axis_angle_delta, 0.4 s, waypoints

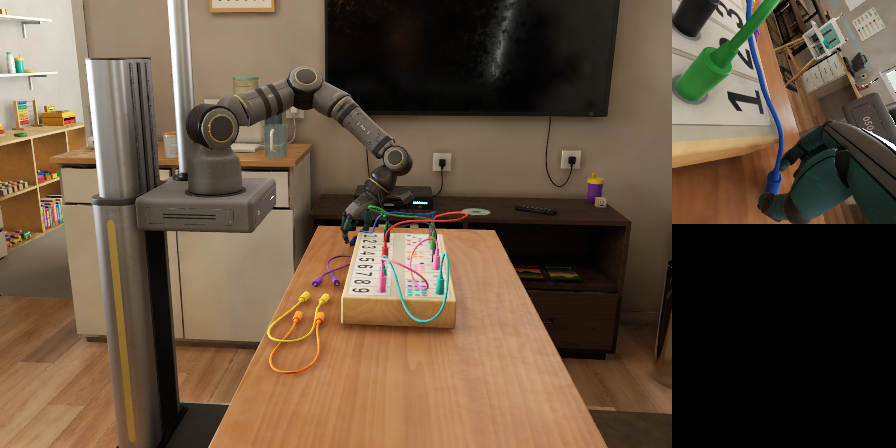R 405 -6 29, -10 16 -98, -84 -54 0, 16, tips 12 19 104, 13 60 105, 5 37 62. Base. Camera 508 -1477 465, -10 96 -26, 99 10 0

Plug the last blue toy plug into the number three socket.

position: 0.0 0.0 0.0; rotation: 0.70 0.71 0.09 0.4; gripper: 1.0; thumb: 0.1 0.4 0.0; index: -0.1 -0.5 0.0; middle: 0.0 0.0 0.0
base: 0.0 0.0 0.0
